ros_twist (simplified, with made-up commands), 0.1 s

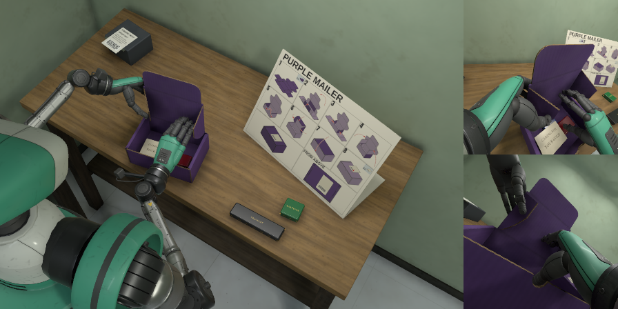R 536 -34 882, 80 -2 -60, 60 0 80, 96, tips 16 -11 123, 21 106 124, 2 110 124, -13 106 122, -28 104 102. L 568 56 951, -19 -72 -67, -97 26 -1, 47, tips 15 -15 124, 21 -78 125, 4 -77 125, -13 -74 122, -28 -77 110. Base. Camera -189 -500 2103, 50 20 -84, 37 -93 0

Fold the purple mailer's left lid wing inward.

right_twist: {linear: {x: 0.000, y: 0.000, z: 0.000}, angular: {x: 0.00, y: 0.00, z: 0.00}}
right_gripper: {position: 0.096}
right_thumb: {thumb_x: 0.000, thumb_y: 0.000, thumb_z: 0.000}
right_index: {index_x: 0.000, index_y: 0.000, index_z: 0.000}
right_middle: {middle_x: 0.012, middle_y: -0.011, middle_z: -0.003}
right_ring: {ring_x: 0.000, ring_y: 0.000, ring_z: 0.000}
right_little: {little_x: 0.000, little_y: 0.000, little_z: 0.000}
left_twist: {linear: {x: -0.009, y: 0.027, z: 0.001}, angular: {x: 0.00, y: 0.00, z: -0.21}}
left_gripper: {position: 0.058}
left_thumb: {thumb_x: 0.000, thumb_y: 0.000, thumb_z: 0.000}
left_index: {index_x: -0.001, index_y: -0.028, index_z: 0.001}
left_middle: {middle_x: 0.000, middle_y: -0.019, middle_z: 0.010}
left_ring: {ring_x: 0.000, ring_y: -0.020, ring_z: 0.000}
left_little: {little_x: 0.000, little_y: -0.025, little_z: 0.000}
cmd_vel: {linear: {x: 0.000, y: 0.000}, angular: {z: 0.00}}
